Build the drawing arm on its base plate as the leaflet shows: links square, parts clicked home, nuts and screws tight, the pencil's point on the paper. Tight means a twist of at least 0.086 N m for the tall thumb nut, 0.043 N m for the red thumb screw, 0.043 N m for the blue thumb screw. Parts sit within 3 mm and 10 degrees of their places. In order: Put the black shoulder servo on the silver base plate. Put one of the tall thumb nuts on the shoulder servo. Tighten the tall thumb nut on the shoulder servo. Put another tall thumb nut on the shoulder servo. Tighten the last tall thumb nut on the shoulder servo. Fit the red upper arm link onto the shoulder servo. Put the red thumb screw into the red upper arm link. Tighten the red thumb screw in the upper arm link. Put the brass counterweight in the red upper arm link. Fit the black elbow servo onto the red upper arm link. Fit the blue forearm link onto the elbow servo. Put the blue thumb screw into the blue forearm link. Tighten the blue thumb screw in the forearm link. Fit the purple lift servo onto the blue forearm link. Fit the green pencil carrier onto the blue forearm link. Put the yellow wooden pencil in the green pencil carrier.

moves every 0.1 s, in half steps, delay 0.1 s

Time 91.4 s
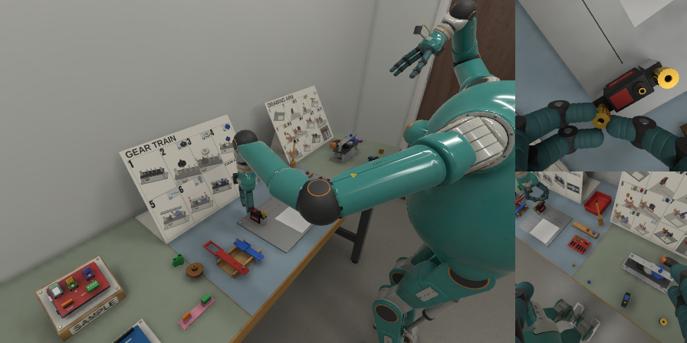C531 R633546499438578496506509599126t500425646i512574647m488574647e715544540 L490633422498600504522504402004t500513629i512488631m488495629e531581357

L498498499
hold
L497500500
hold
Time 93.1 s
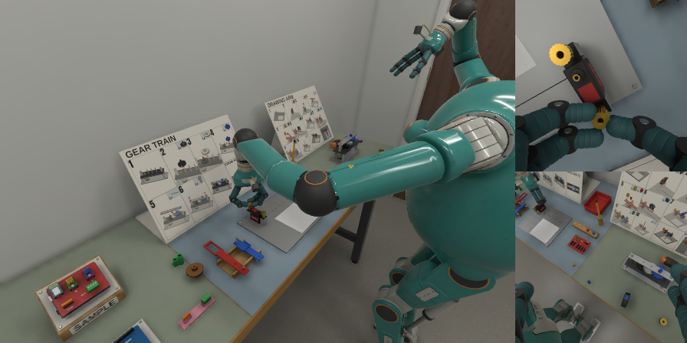C531 R633546499438578496506509599126t500425646i512574647m488574647e715544540 L491634423500600500402500479004t500513629i512488631m488495629e530577359

L498500499500522500500
hold
L498500499500500500500
L498500499500496500500t500498499i500505497
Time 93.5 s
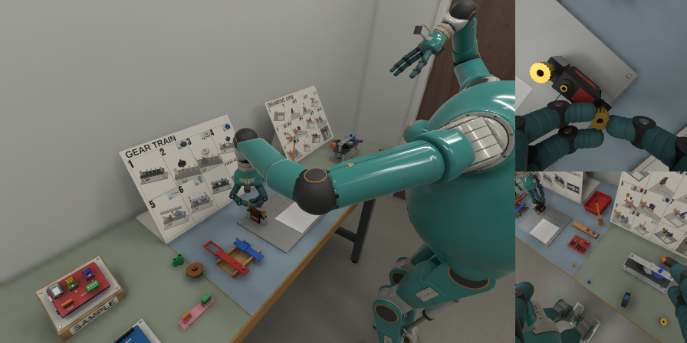C531 R633546499438578496506509599126t500425646i512574647m488574647e715544540 L492634423500600499400500504004t500513629i512488631m488495629e530577359

L496498499500478500500t500499500i500502499
L496496499500456500500t500501500i500499500m500499500
L496496499499428502500t500502500i500498500m500498500
L494496498499404502500t500504499i500497499m500496500
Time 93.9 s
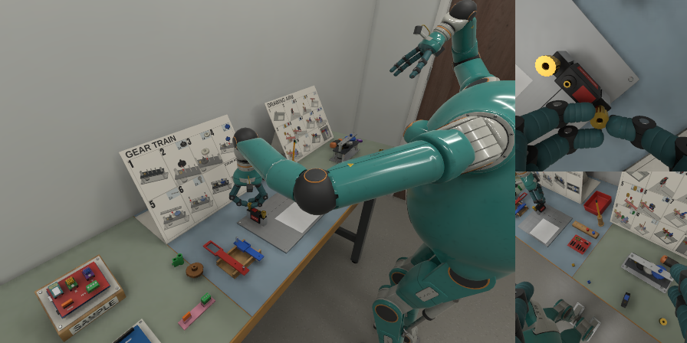C531 R633546499438578496506509599126t500425646i512574647m488574647e715544540 L491633423500600500401500487005t500513630i512487631m488495629e530577359

L496498499500394500500t500505500i500497499m500495500
L496498499500392500500i500496499m500491501
L497500497500390500500t500502500i500497499m500492501
L498502496500390500500m500494501
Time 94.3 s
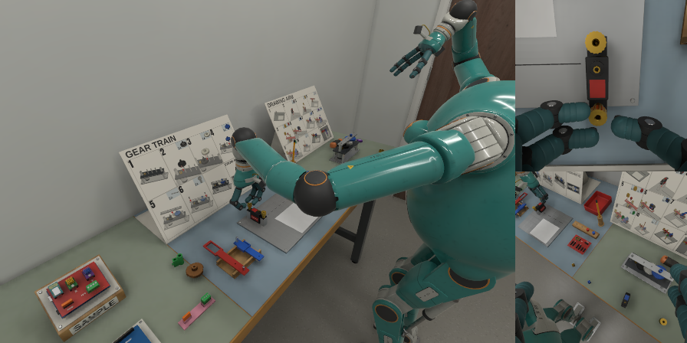C531 R633546499438578496506509599126t500425646i512574647m488574647e715544540 L490633423500600500438500422015t500518629i512482631m488490629e530578359

L500502494497392500500i500501500
L500500494497400500500i500502500m500498501
L500500497500438500500e504512498
L501500498500478500500
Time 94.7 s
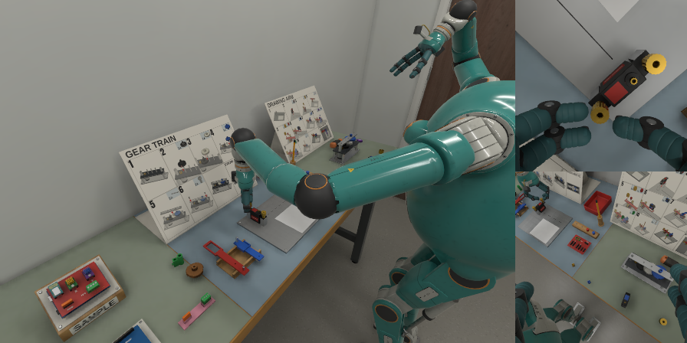C531 R633546499438578496506509599126t500425646i512574647m488574647e715544540 L490633421501600500519500402018t500518629i512482630m488484630e531580359

hold
hold
Lt500496500i500504500m500504500
L500500500500502500500t500495500i500505500m500505500
